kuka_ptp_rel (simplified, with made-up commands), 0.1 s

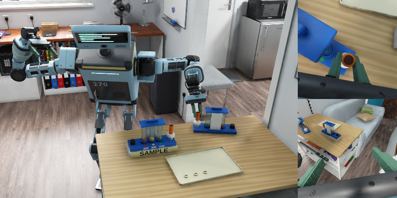R joints 65 74 39 132 -54 85 -2, 305 -296 423, 58 70 -42, 81 -53 25, 110. L joints 128 124 -96 131 -109 62 30, 330 573 96, 51 18 -84, 33 -94 0, 24. Torso joints 339. Base. Camera 1865 409 975, -89 -7 -46, -9 100 1

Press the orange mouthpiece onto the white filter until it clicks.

R: PTP_REL {A1 0.14, A2 0.38, A3 -0.19, A4 -0.12, A5 0.14, A6 -0.28, A7 -0.06}
L: PTP_REL {A1 -0.17, A2 -0.01, A3 0.15, A4 -0.34, A5 0.64, A6 -0.16, A7 -0.31}
L: GRIP(12.4)
SET_torso({t1 -1.1})
